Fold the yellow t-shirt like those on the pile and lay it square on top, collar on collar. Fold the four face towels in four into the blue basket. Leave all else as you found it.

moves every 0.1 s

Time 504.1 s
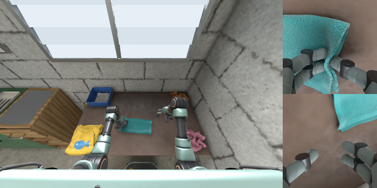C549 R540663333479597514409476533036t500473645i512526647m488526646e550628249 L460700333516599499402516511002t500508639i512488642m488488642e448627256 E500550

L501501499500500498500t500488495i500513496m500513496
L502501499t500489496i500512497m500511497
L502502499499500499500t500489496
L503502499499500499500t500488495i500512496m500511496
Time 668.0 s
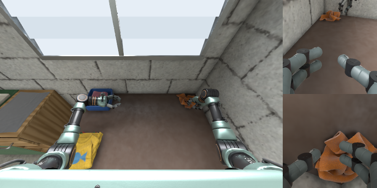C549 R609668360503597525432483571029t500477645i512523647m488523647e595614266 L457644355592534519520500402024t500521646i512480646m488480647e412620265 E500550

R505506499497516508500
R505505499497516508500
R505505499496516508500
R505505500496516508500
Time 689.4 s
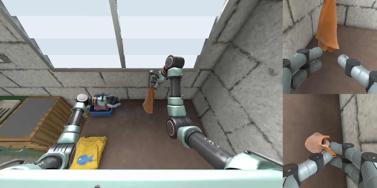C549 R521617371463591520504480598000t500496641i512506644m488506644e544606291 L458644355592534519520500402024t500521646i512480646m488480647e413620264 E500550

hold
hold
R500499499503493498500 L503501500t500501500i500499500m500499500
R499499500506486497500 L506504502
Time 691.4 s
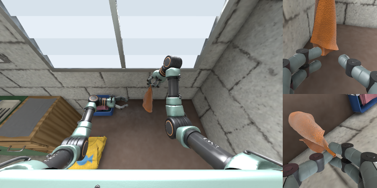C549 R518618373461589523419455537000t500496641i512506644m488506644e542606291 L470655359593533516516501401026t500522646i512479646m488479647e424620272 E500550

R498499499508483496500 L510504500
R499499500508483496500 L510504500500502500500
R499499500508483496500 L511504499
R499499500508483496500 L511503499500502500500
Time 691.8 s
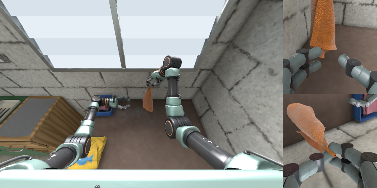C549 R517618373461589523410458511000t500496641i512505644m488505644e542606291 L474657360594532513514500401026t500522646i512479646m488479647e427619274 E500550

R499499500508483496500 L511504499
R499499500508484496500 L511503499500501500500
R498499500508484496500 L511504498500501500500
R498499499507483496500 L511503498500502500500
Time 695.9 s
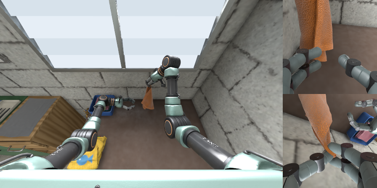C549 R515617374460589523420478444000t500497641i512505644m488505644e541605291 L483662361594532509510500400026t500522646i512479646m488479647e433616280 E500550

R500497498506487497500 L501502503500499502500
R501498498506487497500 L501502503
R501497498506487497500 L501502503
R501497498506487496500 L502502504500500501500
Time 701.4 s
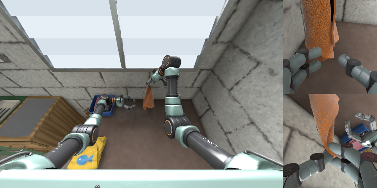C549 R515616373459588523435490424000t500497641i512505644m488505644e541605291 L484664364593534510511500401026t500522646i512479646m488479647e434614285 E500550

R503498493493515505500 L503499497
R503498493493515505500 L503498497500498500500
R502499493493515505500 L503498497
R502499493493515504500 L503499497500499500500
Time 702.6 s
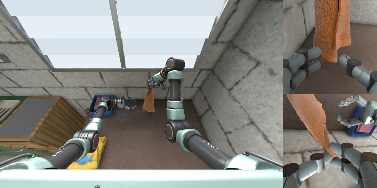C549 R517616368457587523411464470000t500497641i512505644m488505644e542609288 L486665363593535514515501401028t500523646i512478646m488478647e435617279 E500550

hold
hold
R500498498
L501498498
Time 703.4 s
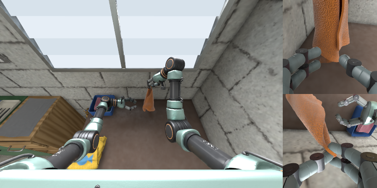C549 R517616368457587523411464470000t500497641i512505644m488505644e542608288 L486664363593535514515501401028t500523646i512478646m488478647e435618279 E500550

hold
hold
hold
hold
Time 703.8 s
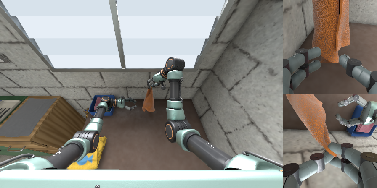C549 R517616368457587523412464470000t500497641i512505644m488505644e542608288 L486664363593535514515501401028t500523646i512478646m488478647e435618279 E500550

hold
hold
hold
hold
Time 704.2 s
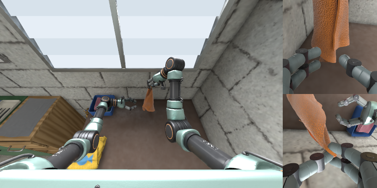C549 R517616368457587523412464470000t500497641i512505644m488505644e542608288 L486664363593535514515501401028t500523646i512478646m488478647e435618279 E500550

hold
hold
hold
hold
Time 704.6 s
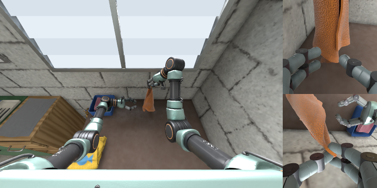C549 R517616368457587523412464470000t500497641i512505644m488505644e542608288 L486664363593535514515501401028t500523646i512478646m488478647e435618279 E500550

hold
hold
hold
hold
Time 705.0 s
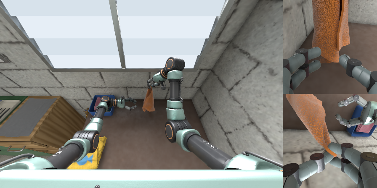C549 R517616368457587523412464470000t500497641i512505644m488505644e542608288 L486664363593535514515501401028t500523646i512478646m488478647e435618279 E500550

hold
hold
hold
hold
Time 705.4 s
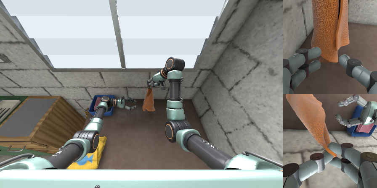C549 R517616368457587523412464470000t500497641i512505644m488505644e542608288 L486664363593535514515501401028t500523646i512478646m488478647e435618279 E500550

hold
hold
hold
hold
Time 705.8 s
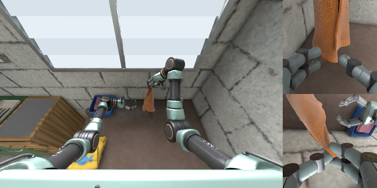C549 R517616368457587523412464470000t500497641i512505644m488505644e542608288 L486664363593535514515501401028t500523646i512478646m488478647e435618279 E500550

hold
hold
L508501498t500499500i500501500m500501500
L514503497
L519503496
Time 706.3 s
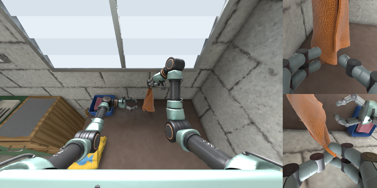C549 R517616368457587523411464470000t500497641i512505644m488505644e542608288 L489665363593534514515501401027t500522646i512479646m488478647e437618279 E500550

L517503496499501500500
L518503496
L517503497
L516502497
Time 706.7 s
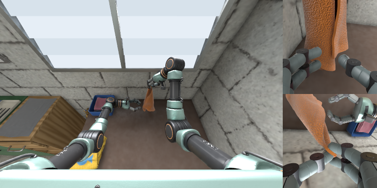C549 R517616368457587523412464470000t500497641i512505644m488505644e542608288 L496667362593535513514500401026t500522646i512479646m488479647e441618279 E500550

L515501496
L515500496
L515500496
L514499497
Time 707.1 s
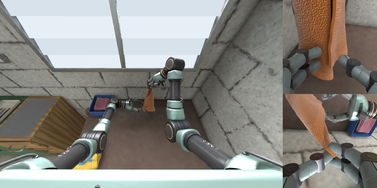C549 R517616368457587523411464470000t500497641i512505644m488505644e542608288 L502668361593535513514500401026t500522646i512479646m488479647e445618279 E500550

L512500496
L512499497
L510499497
L507499498
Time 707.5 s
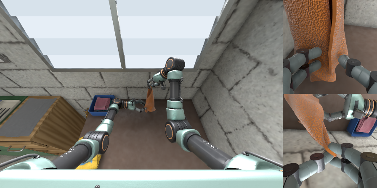C549 R517616368457587523412464470000t500497641i512505644m488505644e542608288 L507668360593535513514500401026t500522646i512479646m488479647e447618278 E500550

hold
hold
hold
hold
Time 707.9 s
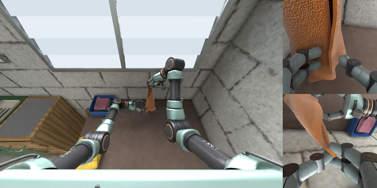C549 R517616368457587523412464470000t500497641i512505644m488505644e542608288 L508668360593535513514500401026t500522646i512479646m488479647e448618278 E500550

hold
hold
hold
hold
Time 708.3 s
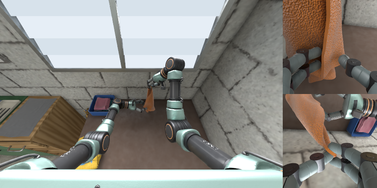C549 R517616368457587523412464470000t500497641i512505644m488505644e542608288 L508668360593535513514500401026t500522646i512479646m488479647e448618278 E500550

hold
hold
hold
hold
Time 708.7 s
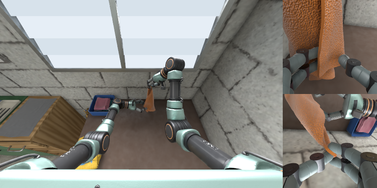C549 R517616368457587523412464470000t500497641i512505644m488505644e542608288 L508668360593535513514500401026t500522646i512479646m488479647e448618278 E500550

hold
hold
hold
hold
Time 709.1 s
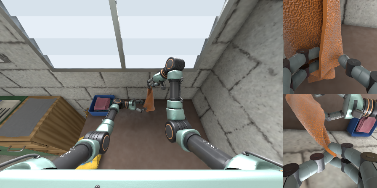C549 R517616368457587523412464470000t500497641i512505644m488505644e542608288 L508668360593535513514500401026t500522646i512479646m488479647e448618278 E500550

hold
hold
hold
hold
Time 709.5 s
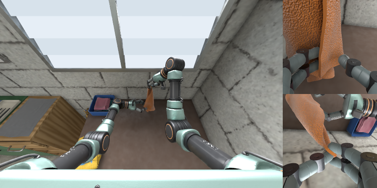C549 R517616368457587523412464470000t500497641i512505644m488505644e542608288 L508668360593535513514500401026t500522646i512479646m488479647e448618278 E500550

hold
hold
hold
hold
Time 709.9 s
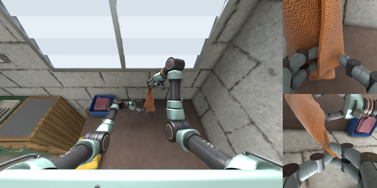C549 R517616368457587523412464470000t500497641i512505644m488505644e542608288 L508668360593535513514500401026t500522646i512479646m488479647e448618278 E500550

hold
Lt500499500m500502500
Lt500497499i500501500m500503499
L500499500t500491497i500506498m500507498
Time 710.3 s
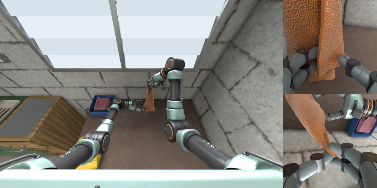C549 R517616368457587523412464470000t500497641i512505644m488505644e542608288 L508668360593535513514500401024t500521645i512479646m488480647e448618278 E500550

L500499501t500496500i500504500m500504500
L499498501t500497501i500504501m500504501
L499498501t500499502i500502501m500503501
Lt500496500i500504500m500505500
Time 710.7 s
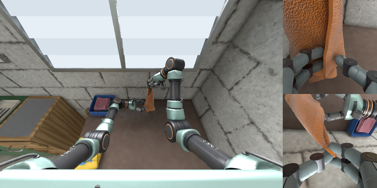C549 R517616368457587523412464470000t500497641i512505644m488505644e542608288 L508668361593535513514500401015t500516646i512484647m488485647e448617279 E500550

L500499500t500495500i500505500m500505500
L500499500t500495500i500505500m500505500
L500499501t500495500i500505500m500505500
L500499501t500495500i500505500m500506500
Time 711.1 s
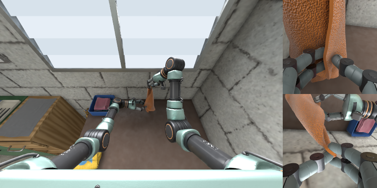C549 R517616368457587523412464470000t500497641i512505644m488505644e542608288 L508668361593534513514500401004t500511646i512489647m488490647e447616280 E500550

Lt500495500i500505500m500506500
Lt500495500i500505500m500506500
Lt500494500i500505500m500507499
Lt500493499i500506499
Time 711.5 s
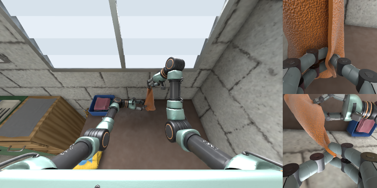C549 R517616368457587523412464470000t500497641i512505644m488505644e542608288 L508668362593535513514500401000t500508647i512493648m488493649e447616281 E500550

Lt500498498i500507499m500504498
Lt500489495i500508497m500511496
Lt500477487i500517491m500520490
Lt500466478i500525485m500528484
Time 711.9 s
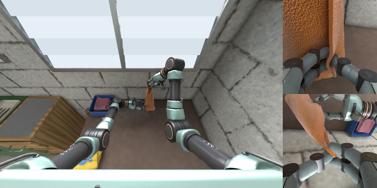C549 R517616368457587523412464470000t500497641i512505644m488505644e542608288 L508668362593535513514500401000t500508647i512494648m488495648e447616281 E500550

Lt500465477i500526484m500529483
Lm500528483
hold
hold
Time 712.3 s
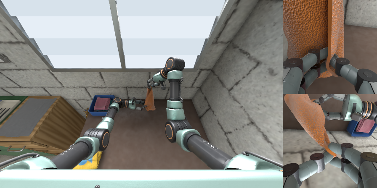C549 R517616368457587523412464470000t500497641i512505644m488505644e542608288 L508668362593535513514500401000t500506646i512495647m488495648e447616281 E500550

hold
hold
hold
hold
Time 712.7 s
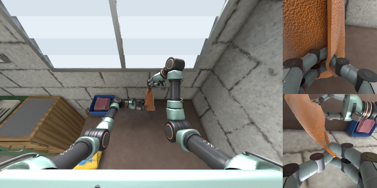C549 R517616368457587523412464470000t500497641i512505644m488505644e542608288 L508668362593535513514500401000t500506646i512495647m488495648e447616281 E500550

hold
hold
hold
hold
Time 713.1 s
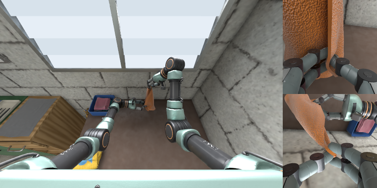C549 R517616368457587523412464470000t500497641i512505644m488505644e542608288 L508668362593535513514500401000t500506646i512495647m488495648e447616281 E500550

hold
hold
hold
hold
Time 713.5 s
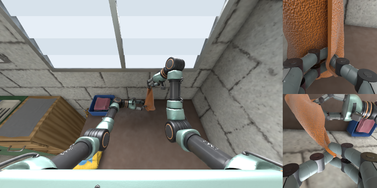C549 R517616368457587523412464470000t500497641i512505644m488505644e542608288 L508668362593535513514500401000t500506646i512495647m488495648e447616281 E500550

hold
hold
hold
hold
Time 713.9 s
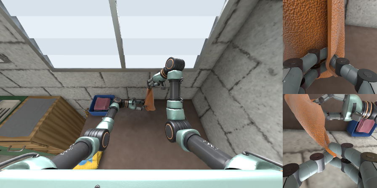C549 R517616368457587523412464470000t500497641i512505644m488505644e542608288 L508668362593535513514500401000t500506646i512495647m488495648e447616281 E500550

hold
R501501499497507501500 L495495499500501503500
R502503498494513502500 L490491499500502506500
R502504498492516503500 L487490499499502507500
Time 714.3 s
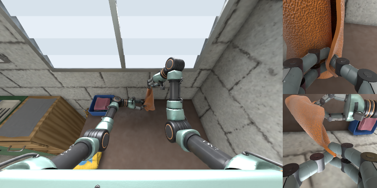C549 R517617368458588523410462480000t500497641i512505644m488505644e542609287 L506667362592538512513500401000t500506646i512495647m488495648e447617280 E500550

R502504498492517503500 L487490499499501507500
R503505498491517502500 L488490500499501507500
R503505498491516502500 L488490500499502508500
R503504499492516502500 L488490500499502508500
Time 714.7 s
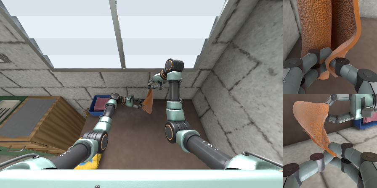C549 R519619368460589522410458510000t500497641i512505644m488505644e542609287 L500663362586549509510500401000t500506646i512495647m488495648e445618279 E500550

R503504499492516502500 L488490500500502507500
R502504498492516502500i500482490 L488490499500501507500
R502504498492516503500 L488490499499501507500
R502504498491517503500 L488490499499501508500
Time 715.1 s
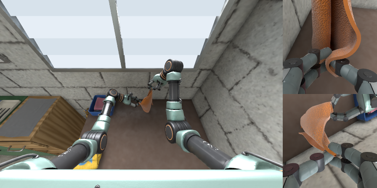C549 R519621367462590520416457532000t500497641i512505644m488505644e542609287 L495660363582557507509500400000t500506646i512495647m488495648e445618278 E500550

R503505498491516502500 L488490500499502508500
R503504499492516502500 L488490500499502508500
R503505499492516502500 L488490501499502508500
R504506498492517502500 L488488500500501508500
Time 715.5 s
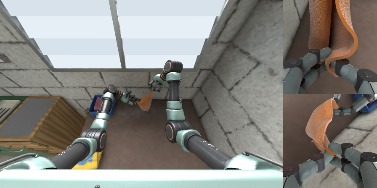C549 R520623367463591518427460555000t500497641i512505644m488505644e543609287 L490657363575566505507500400000t500506646i512495647m488495647e444617280 E500550

R504507497492517501500 L489485500501501509500
R504507496492516500500 L489485499501501510500
R504507496492516500500 L490484500501501510500
R504507497492517500500 L489484500501501510500t500468478
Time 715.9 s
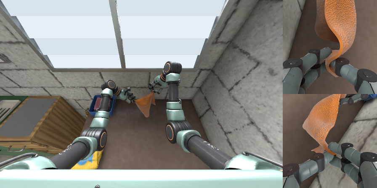C549 R522627367466593516444467576000t500497641i512505644m488505644e543609287 L485651364565576505505502400000t500506646i512495647m488496647e445616281 E500550

R504507498493517500500 L489485500501501509500
R504507498493517500500 L489485500501501510500
R504508497493516500500 L490485500501501510500
R504508497492517500500 L490484500501501510500
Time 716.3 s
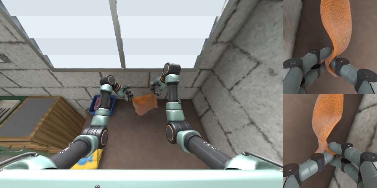C549 R524630366470594513464476590000t500497641i512505644m488505644e543610286 L480645364554584505504504400000t500506646i512495647m488496647e446615283 E500550

R504507497492517500500 L489485500500501510500
R504506497493516500500 L489485500500501510500
R504507497493516500500 L489485500501501510500
R504508497492517500500 L489484500501501510500m500527484
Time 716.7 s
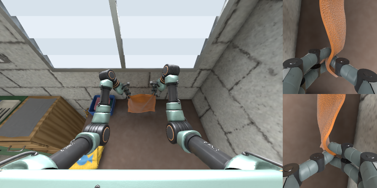C549 R525634365473596510486486598000t500497641i512505644m488505644e544610286 L475640365542591506502505400000t500505646i512495647m488496647e448613286 E500550

R504507498493516501500 L490486500501501509500
R503504498496510501500 L493490500
L498496499500500502500
hold
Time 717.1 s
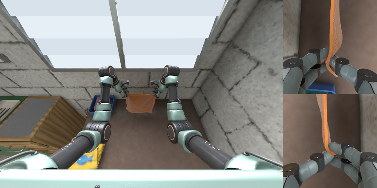C549 R526636365473596507501493600000t500497641i512505644m488505644e545610287 L472636365535594506501506400000t500505646i512495647m488496647e449611287 E500550

R499499499500500500500
hold
hold
L500499499
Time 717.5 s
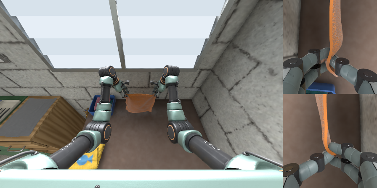C549 R526636365473596507502493600000t500497641i512505644m488505644e545610287 L472636365535594506501506400000t500505646i512495647m488496647e450611287 E500550

hold
hold
L499499499
hold
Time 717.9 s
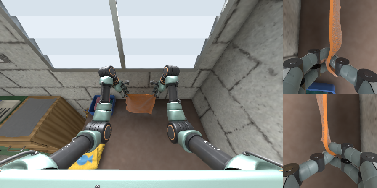C549 R526636365473596507501493600000t500497641i512505644m488505644e545610287 L472636365535594506501506400000t500505646i512495647m488496647e449611287 E500550

hold
hold
hold
hold
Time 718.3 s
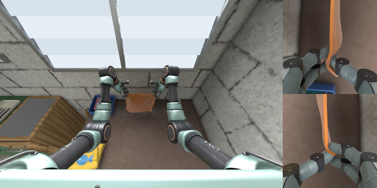C549 R526636365473596507501493600000t500497641i512505644m488505644e545610287 L472636365535594506501506400000t500505646i512495647m488496647e449611287 E500550

hold
hold
hold
hold
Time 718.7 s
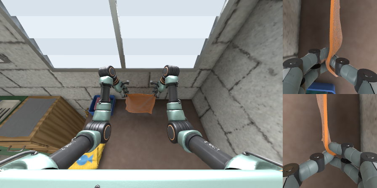C549 R526636365473596507501493600000t500497641i512505644m488505644e545610287 L472636365535594506501506400000t500505646i512495647m488496647e449611287 E500550

hold
hold
hold
hold
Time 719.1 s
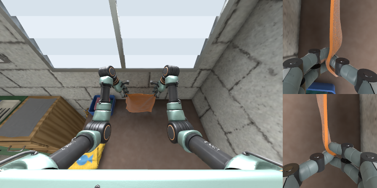C549 R526636365473596507501493600000t500497641i512505644m488505644e545610287 L472636365535594506501506400000t500505646i512495647m488496647e449611287 E500550

hold
hold
hold
hold
